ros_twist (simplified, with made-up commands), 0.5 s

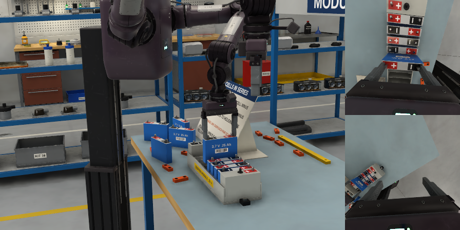R 455 -381 416, 0 0 -100, 0 -100 0, 110. L 313 -1 176, 0 0 -100, -88 -48 0, 95. Base. Camera 507 -1556 638, -22 95 -24, 98 22 -3

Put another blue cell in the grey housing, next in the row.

right_twist: {linear: {x: -0.001, y: 0.001, z: 0.000}, angular: {x: 0.00, y: 0.00, z: 0.00}}
right_gripper: {position: 0.110}
left_twist: {linear: {x: -0.002, y: 0.001, z: -0.008}, angular: {x: 0.00, y: 0.00, z: 0.00}}
left_gripper: {position: 0.086}
cmd_vel: {linear: {x: 0.000, y: 0.000}, angular: {z: 0.000}}
